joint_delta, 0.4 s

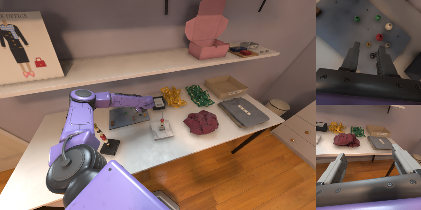R joints 3 10 -103 127 46 140 -119, 317 -460 1159, 84 53 -12, 53 -76 38, 94. L joints 92 66 63 96 20 102 93, 501 505 923, 8 64 -76, 99 -12 0, 38. Torso joints 825. Head 34 45. Camera 117 46 1543, 59 40 -71, 56 -83 0

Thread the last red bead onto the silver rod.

L396381542216607380507500
